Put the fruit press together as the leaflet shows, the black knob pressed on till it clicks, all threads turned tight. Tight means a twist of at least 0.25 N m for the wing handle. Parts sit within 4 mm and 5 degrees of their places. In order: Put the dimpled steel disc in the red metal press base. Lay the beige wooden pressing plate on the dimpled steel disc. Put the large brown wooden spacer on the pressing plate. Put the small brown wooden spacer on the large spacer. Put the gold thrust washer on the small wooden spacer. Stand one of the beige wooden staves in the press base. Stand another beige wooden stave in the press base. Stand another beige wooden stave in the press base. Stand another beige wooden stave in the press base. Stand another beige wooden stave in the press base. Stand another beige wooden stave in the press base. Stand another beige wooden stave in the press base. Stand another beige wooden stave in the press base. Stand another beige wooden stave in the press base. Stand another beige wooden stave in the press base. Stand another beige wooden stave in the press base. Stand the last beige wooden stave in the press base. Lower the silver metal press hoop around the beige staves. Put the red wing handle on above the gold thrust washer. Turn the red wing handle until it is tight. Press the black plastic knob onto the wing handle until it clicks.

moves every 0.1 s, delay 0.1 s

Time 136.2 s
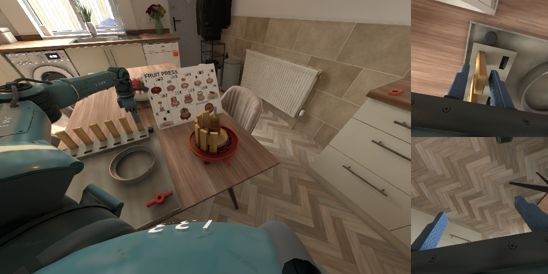C542 R612544265500600500409500542110e618502191 L414604398500600501543501410033e400541323 E526543

hold
L500500500500500499467
hold
hold
hold
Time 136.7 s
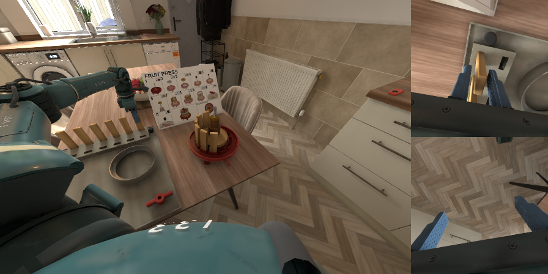C542 R612544265500600500409500542110e618502191 L415604398501600501543500410023e400541323 E526543

hold
hold
L500498500
L499489500
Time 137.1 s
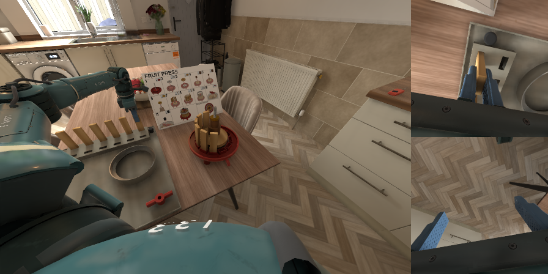C542 R612544265500600500409500542110e618502191 L415604398501600501543500410011e400541323 E526543

L501478498
L507470490
L515467481
L523472471
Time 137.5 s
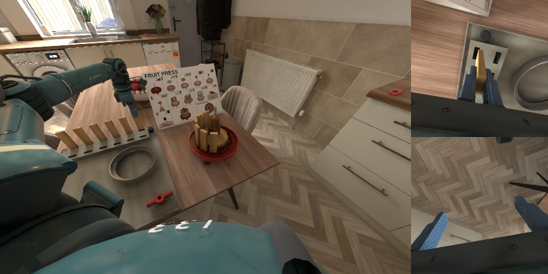C542 R612544265500600500409500542110e618502191 L416594395501600501543501410011e398539321 E526543

L530479465
L535485464
L539489466499499500500
L543492469e500496499
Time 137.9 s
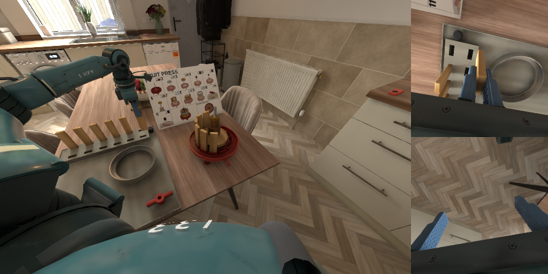C542 R612544265500600500409500542110e618502191 L430585380501600502543501410011e392538315 E526543

L545493471499500500500e503494503
L546495472
L546496472
L547496473
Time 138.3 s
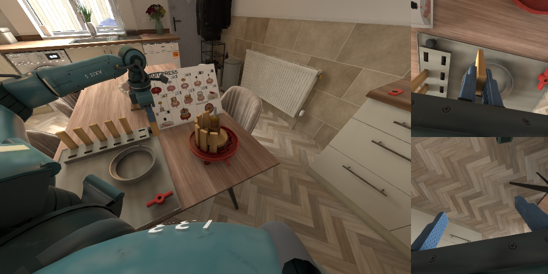C542 R612544265500600500409500542110e618502191 L449582367500600501543501410011e393536315 E526543

L547496475
L547496476e522492519
L547497477e524489519
L548497479e529491521
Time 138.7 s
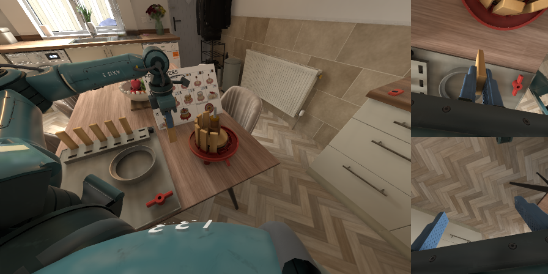C542 R612544265500600500409500542110e618502191 L470581356500600501543501410011e400534323 E526543

L549498480e534493522
L550499482
L550499484
L550500486
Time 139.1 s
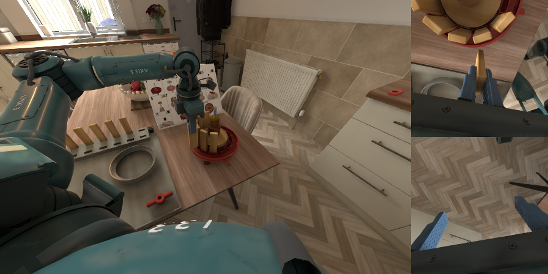C542 R612544265500600500409500542110e618502191 L492580348500600500543500410011e415530332 E526543

L552501488
L552503493
L548507499e545496508
L531514513e532503505
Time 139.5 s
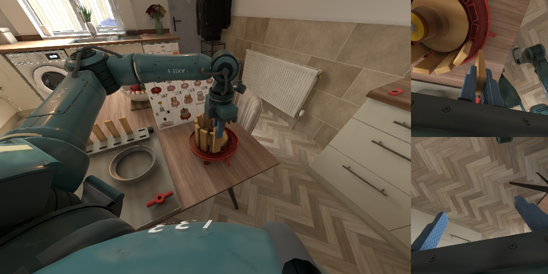C542 R612544265500600500409500542110e618502191 L514581343500600500543500410011e436529340 E526543

L513519526e514510503
L500517527e501508501
L494511519e495505500
L495505510
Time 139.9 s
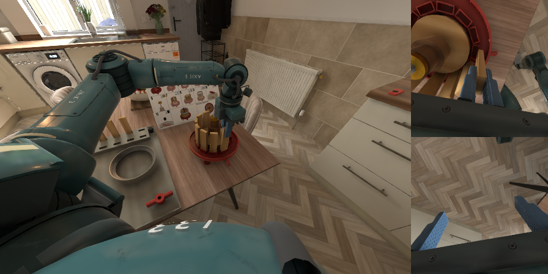C542 R612543265500600500409500542110e618502191 L520587352501600500543500410011e445531341 E526543

hold
hold
hold
L500503500
L500507500501500500500
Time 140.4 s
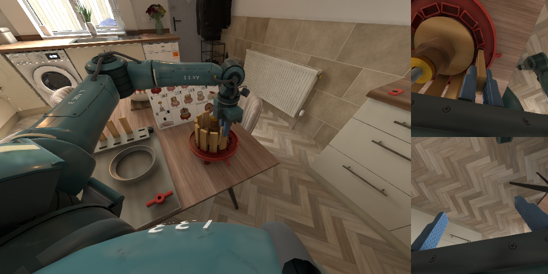C542 R612543265500600500409500542110e618502191 L519588354501600500543500410011e444531341 E526543

L500510500
L500510500
L499511500
L499510500
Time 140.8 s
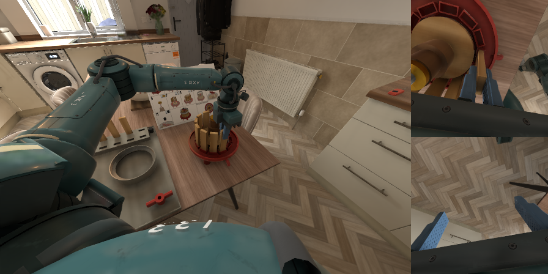C542 R612544265500600500409500542110e618502191 L519593354501600501543501410011e444533341 E526543

L500506500
hold
hold
L500501500500500500519
hold
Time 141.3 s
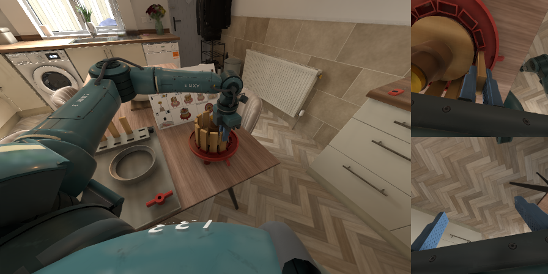C542 R612544265500600500409500542110e618502191 L519595354501600501543501410011e444534341 E526543

hold
hold
hold
hold
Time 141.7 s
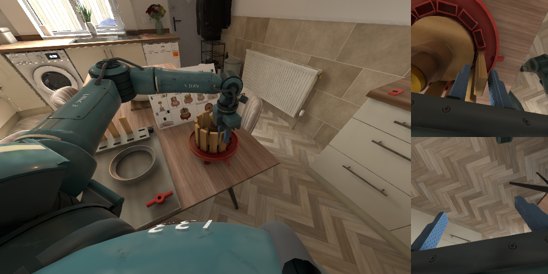C542 R612544265500600500409500542110e618502191 L519595354501600501543501410030e443534341 E526543

L500494500
L500484500
L498471501
L495460502
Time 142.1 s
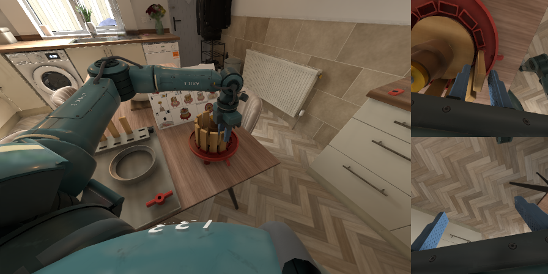C542 R612543265500600500409500542110e618502191 L519592354501600501543500410030e443533341 E526543

L488456504500500500503
L476458507
L465464510
L459470512
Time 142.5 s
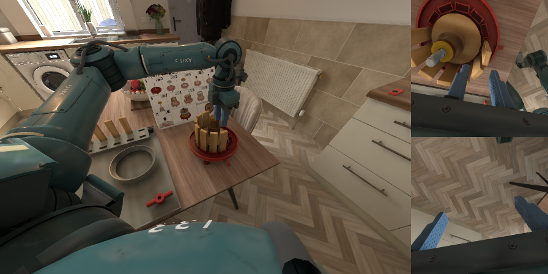C542 R612544265500600500409500542110e618502191 L513574356501600501543501410033e438526340 E526543

L456475514
L454479515
L453482515e469495487
L452484515
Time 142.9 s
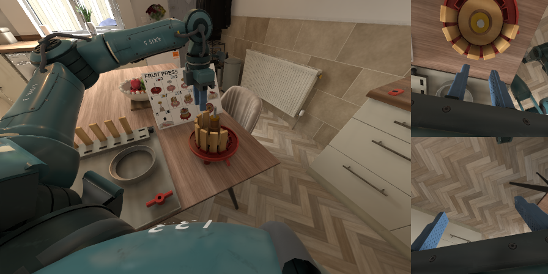C542 R612544265500600500409500542110e618502191 L494562362501600502543501410033e424524335 E526543

L451487515
L451492515
L451495515
L450498516
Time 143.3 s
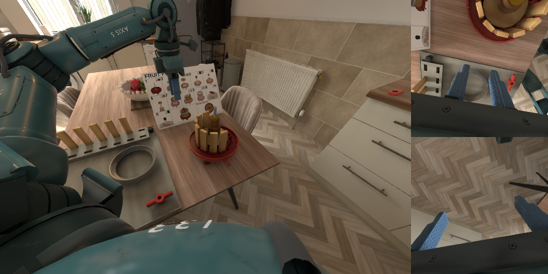C542 R612544265500600500409500542110e618502191 L472556368501600501543501410033e411524329 E526543

L450503516
L450507516
L451510515
L452513515
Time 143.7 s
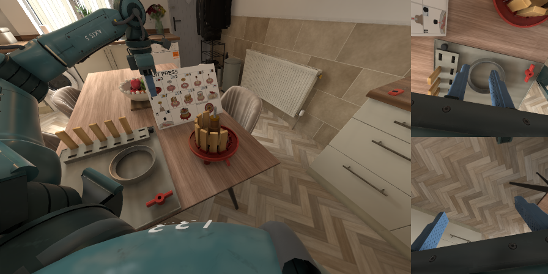C542 R612544265500600500409500542110e618502191 L450557375501600502543501410033e401528323 E526543

L453517515
L454521515
L455523514
L456525514e493504494
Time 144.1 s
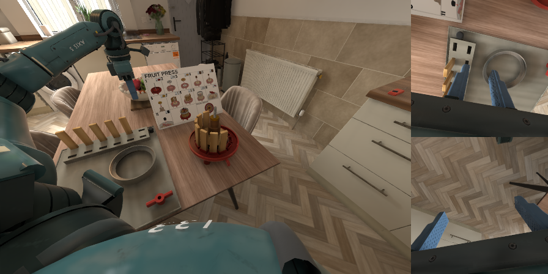C542 R612544265500600500409500542110e618502191 L429564382501600502543501410033e395532317 E526543

L457527514e495502496
L459529513500500500500
L464534511
L471541509
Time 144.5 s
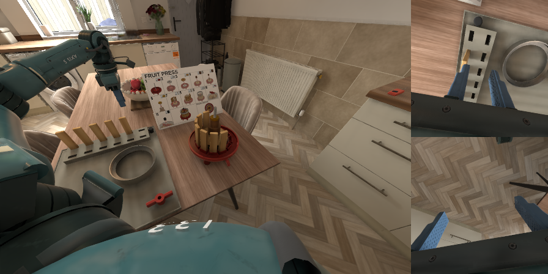C542 R612544265500600500409500542110e618502191 L410576388501600501543501410033e393535315 E526543

L481545507
L491545504
L497539501
L499528500
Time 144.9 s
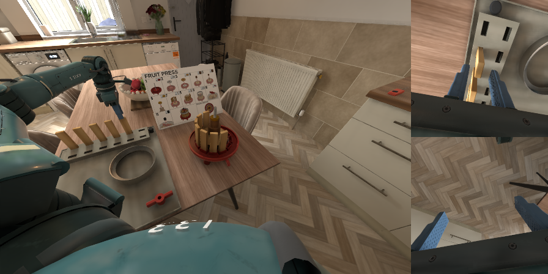C542 R612544265500600500409500542110e618502191 L401595391501600501543500410033e393539316 E526543

L501516500
L501506500
hold
hold
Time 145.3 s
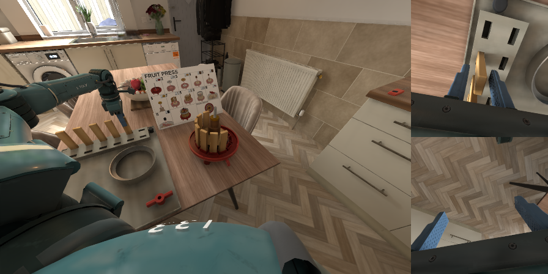C542 R612544265500600500409500542110e618502191 L401604391501600501543501410033e393540316 E526543

L500500500500500500467
hold
hold
hold
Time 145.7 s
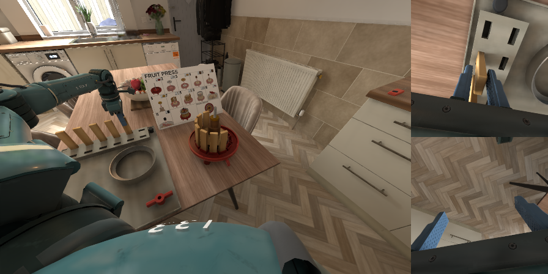C542 R612544265500600500409500542110e618502191 L401604391501600501543501410019e393540316 E526543

hold
hold
L500494500
L500483500
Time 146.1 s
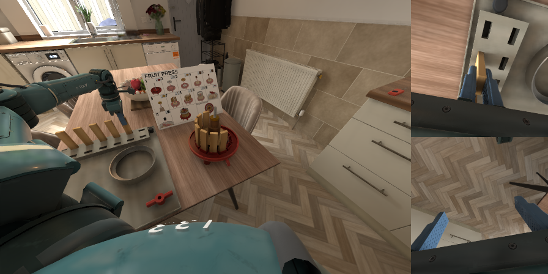C542 R612544265500600500409500542110e618502191 L401604391501600501543501410011e393540316 E526543

L506474497
L517468490500499500500
L528471483500497500500
L538480477499495500500
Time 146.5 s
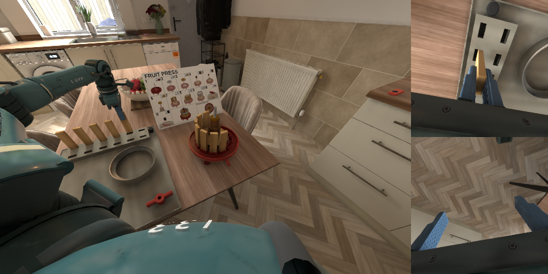C542 R612544265500600500409500542110e618502191 L404594389501600502544501410011e391539314 E526543

L544488474499494500500
L546492474500494500500
L546494473499494500500
L547494473499495499500
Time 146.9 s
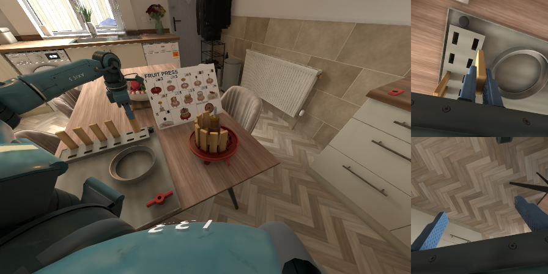C542 R612544265500600500409500542110e618502191 L422587379500600502551502414011e388538310 E526543

L548495474499495499500
L548495475500494500500e508494509
L548495476500494500500e511491512
L549495477499494499500
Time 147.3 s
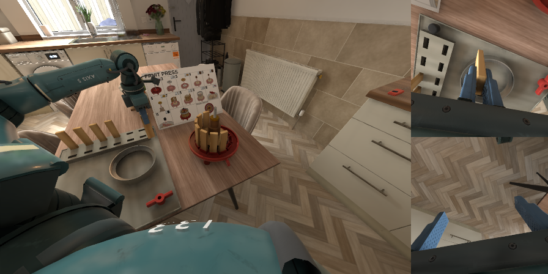C542 R612544265500600500409500542110e618502191 L443585367500600502558501418011e390538312 E526543

L549496478499494499500
L549496478500494500500
L550496479500495500500
L550497481500495499500
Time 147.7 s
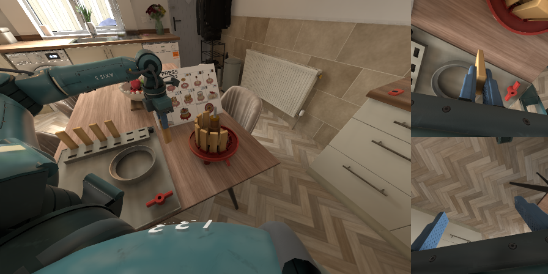C542 R612544265500600500409500542110e618502191 L464583357500600501565501424011e398534321 E526543

L550498482500495499500
L550497483500495499500e537490522
L551497484499495500500e541488521
L552498486500495500500
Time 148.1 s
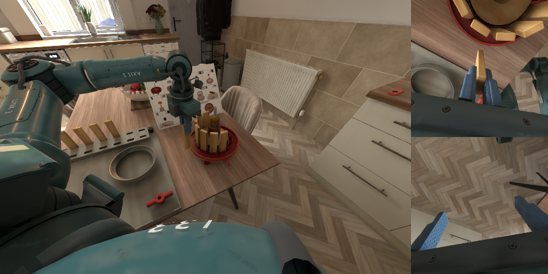C542 R612544265500600500409500542110e618502191 L487581349500600501571500429011e413531331 E526543

L552499487500495500500
L552500489500495499500
L553500494500495499500
L553500500500495499500
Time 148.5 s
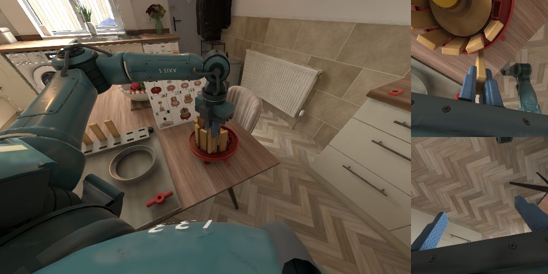C542 R612543265501600500409500542110e618502191 L509581343500600500576500435011e434527339 E526543

L549501511500494499500
L542502525500494500500
L524507534501496500500
L499515536501498499500
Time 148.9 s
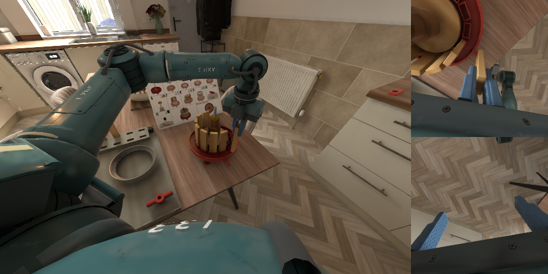C542 R612543265501600500409500542110e618502191 L531581347500600500581500442011e455528341 E526543

L484517530
L481514521
L487508510
hold
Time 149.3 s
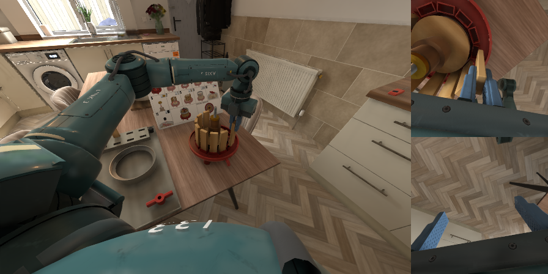C542 R613543265500600500409500542110e618502191 L528587360501600500582499443011e454531341 E526543

L498501501
hold
hold
L500503500500499500500
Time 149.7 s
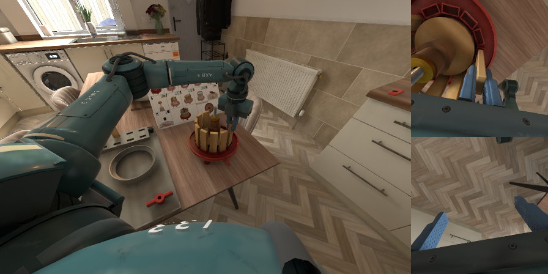C542 R612543265500600500409500542110e618502191 L526588361501600500582499443011e452532341 E526543

L500507500
L500510500
L501510500
L500511500e500501500
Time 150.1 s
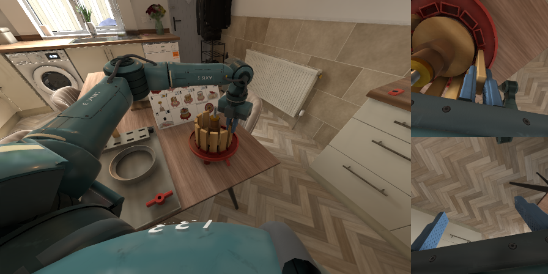C542 R612543265500600500409500542110e618502191 L526591361501600500583499444011e452533342 E526543

L500510500
L500506500
hold
hold
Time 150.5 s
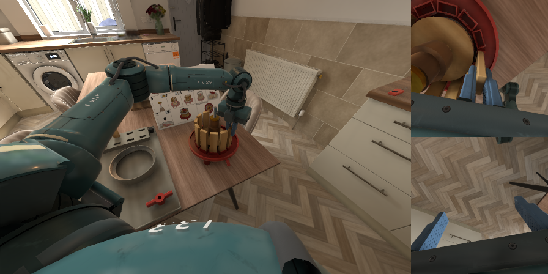C542 R612544265500600500409500542110e618502191 L526595361501600500583499444011e453534342 E526543

L500501500500500500519
hold
hold
hold
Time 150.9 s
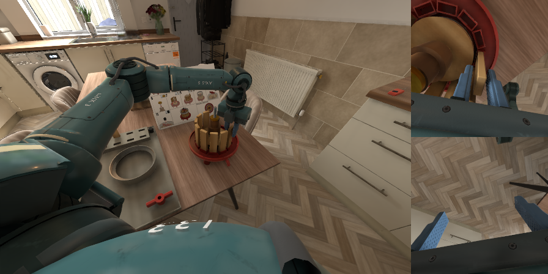C542 R612544265500600500409500542110e618502191 L526595361501600500583499444027e453534342 E526543

L500500500
hold
L500494500
L500484500
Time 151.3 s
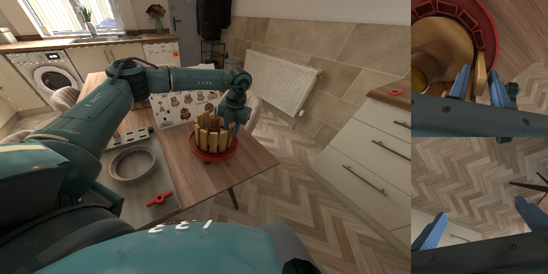C542 R612544265500600500409500542110e618502191 L526595361501600500583499444030e453534342 E526543

L500470500
L498458501
L494452501500500500503
L488450502500501500500
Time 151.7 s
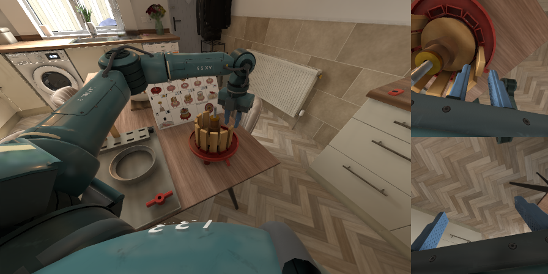C542 R612544265500600500409500542110e618502191 L526580361501600501583499444030e452529341 E526543

L478455504500502500500
L467463506500503501500
L458472507500505501500
L453477507500505500500
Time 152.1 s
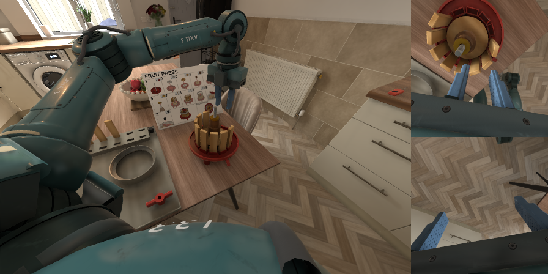C542 R612544265500600500409500542110e618502191 L514562363501600501581500441033e445521339 E526543

L451482508499505500500
L450485509499505500500
L450487509500505501500
L449489508500506501500e464500486
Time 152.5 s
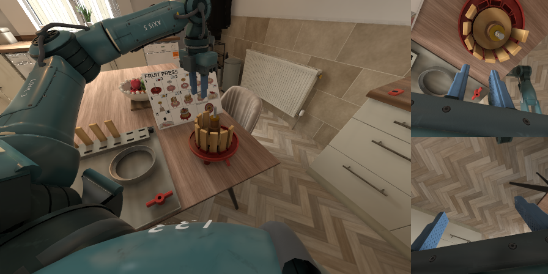C542 R612544265500600500409500542110e618502191 L492554366501600501576500435033e428520336 E526543

L448492508500506500500
L447495509500505500500
L448498509500505501500
L449501509500505501500
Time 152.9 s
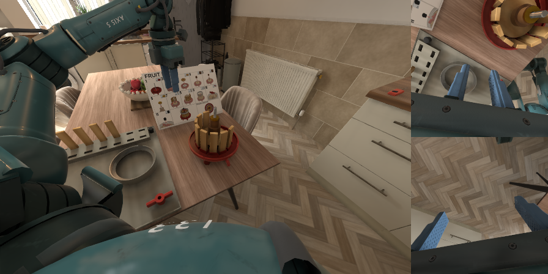C542 R613544265500600500409500542110e618503191 L469551370501600501570500428033e413522329 E526543

L448505509500506501500
L448508509500506500500
L448510509500506500500
L449512509500506501500
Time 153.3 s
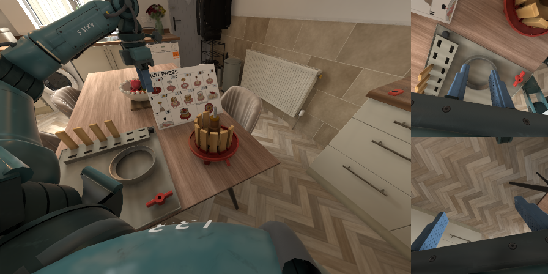C542 R612544265500600500409500542110e618503191 L447553374501600501563501422033e401527322 E526543

L451515508500505501500
L452518508500505500500
L452521508500506500500
L452523508500506500500
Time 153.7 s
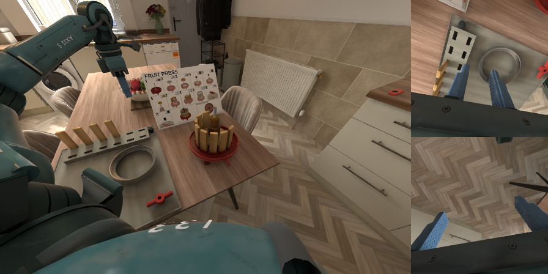C542 R612544265500600500409500542110e618503191 L425560378501600501556501417033e393532315 E526543

L454524508500505500500
L456525508500505501500
L456528508500505501500
L457530507501505500500
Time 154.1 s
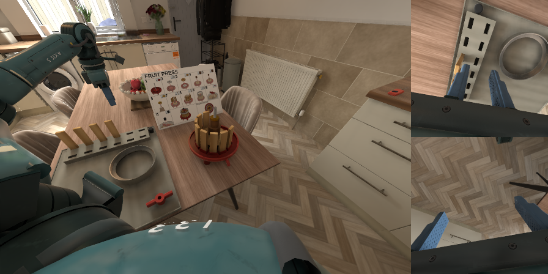C542 R612544265500600500409500542110e618503191 L405571382500600501549500413033e389536310 E526543

L462534507501505500500
L468540506500504500500
L478545504
L489546502501501500500
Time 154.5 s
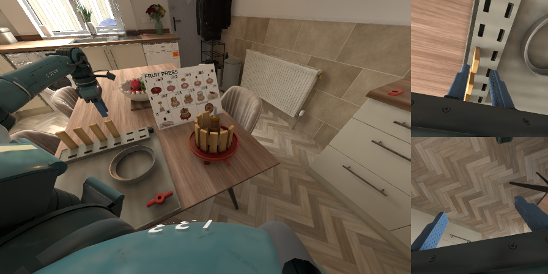C542 R612544265500600500409500542110e618502191 L389588384501600500544500410033e387538309 E526543

L496540500
L500528500
L501516500
hold
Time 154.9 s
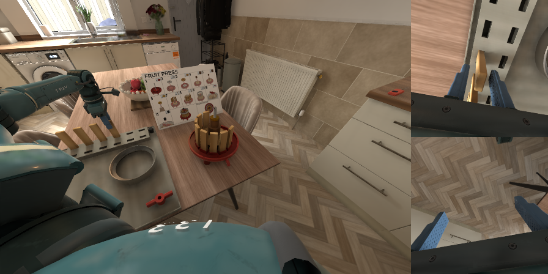C542 R612544265500600500409500542110e618502191 L387603385501600501543501410033e387541309 E526543

L500501500500500500500
hold
hold
L501499500500500500467
hold
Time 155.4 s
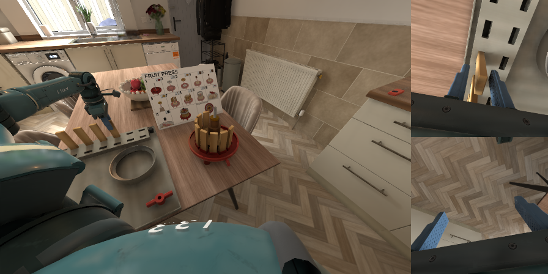C542 R612544265500600500409500542110e618502191 L387604385501600501543501410033e387541309 E526543

L500500500
hold
hold
hold
